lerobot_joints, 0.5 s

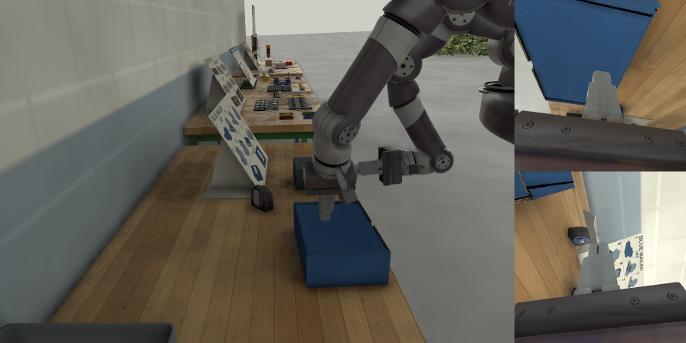R joints 10 61 61 89 -14 -116 82, 427 -205 133, 100 4 -9, 9 1 100, 0. L joints -6 68 -10 91 -139 -35 64, 536 54 136, 2 -37 -93, 100 4 1, 0. Torso joints 817. Base. Camera 638 818 505, 4 -94 -34, -100 -3 -4
{"right_j1.pos": 10.4, "right_j2.pos": 61.4, "right_j3.pos": 60.8, "right_j4.pos": 89.1, "right_j5.pos": -14.3, "right_j6.pos": -115.6, "right_j7.pos": 82.3, "right_grip.pos": 0, "left_j1.pos": -6.1, "left_j2.pos": 67.8, "left_j3.pos": -10.3, "left_j4.pos": 90.9, "left_j5.pos": -139.2, "left_j6.pos": -34.6, "left_j7.pos": 63.8, "left_grip.pos": 0, "t1.pos": 817.2, "forward.pos": 0.0, "left.pos": 0.0, "turn_left.pos": 0.0}

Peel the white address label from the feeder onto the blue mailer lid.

{"right_j1.pos": -31.4, "right_j2.pos": 54.2, "right_j3.pos": 67.6, "right_j4.pos": 77.6, "right_j5.pos": 29.4, "right_j6.pos": -101.9, "right_j7.pos": 99.5, "right_grip.pos": 0, "left_j1.pos": -6.1, "left_j2.pos": 67.8, "left_j3.pos": -10.2, "left_j4.pos": 90.8, "left_j5.pos": -139.2, "left_j6.pos": -34.5, "left_j7.pos": 63.8, "left_grip.pos": 0, "t1.pos": 817.7, "forward.pos": -0.2, "left.pos": 0.1, "turn_left.pos": 0.0}
